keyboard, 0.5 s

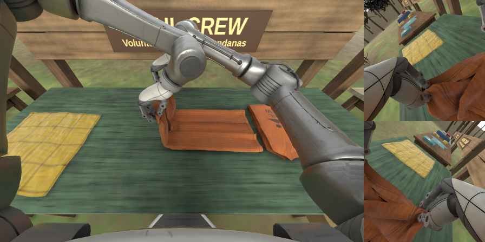R -90 323 511, 0 100 -1, -100 0 0, 0, tips 17 42 133, 25 57 136, 2 53 135, -12 50 131. L -95 324 317, -1 100 -1, 100 1 0, 0, tips 17 -41 134, 26 -56 136, 2 -54 136, -11 -50 131. Base. Head 0 48. Camera 1319, 0 75 67, 100 0 0

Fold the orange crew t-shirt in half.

R> d41 r25 k2 L> d42 r25 s1 k2
